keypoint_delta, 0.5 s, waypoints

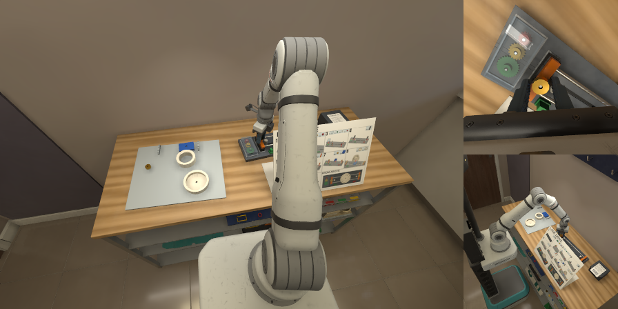R 143 687 645, 0 100 1, 57 0 82, 33. Base. Head -9 52. Camera 763, 0 78 62, 100 0 0

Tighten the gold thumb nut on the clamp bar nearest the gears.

R499500499558499497446499504 B500500500 E499500
